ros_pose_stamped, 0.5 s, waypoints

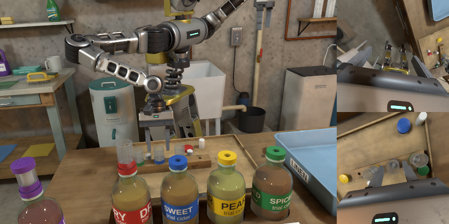R 241 -471 94, 18 -23 -96, -81 -59 0, 51. L 382 128 427, 0 0 -100, 0 -100 0, 110. Base. Camera 717 -1050 529, -55 74 -38, 82 57 -5
right_pose: {position: {x: 0.2409, y: -0.4708, z: 0.0936}, orientation: {x: 0.882, y: -0.447, z: 0.133, w: 0.065}}
right_gripper: {position: 0.0508}
left_pose: {position: {x: 0.3824, y: 0.1277, z: 0.4272}, orientation: {x: -1.000, y: 0.000, z: 0.000, w: 0.000}}
left_gripper: {position: 0.1100}
base: {forward: 0.0000, left: 0.0000, turn_left: 0.000}

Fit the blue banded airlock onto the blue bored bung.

right_pose: {position: {x: 0.2411, y: -0.4712, z: 0.0717}, orientation: {x: 0.882, y: -0.447, z: 0.134, w: 0.065}}
left_pose: {position: {x: 0.3825, y: 0.1278, z: 0.4270}, orientation: {x: -1.000, y: 0.000, z: 0.000, w: 0.000}}
base: {forward: -0.0001, left: 0.0000, turn_left: 0.000}
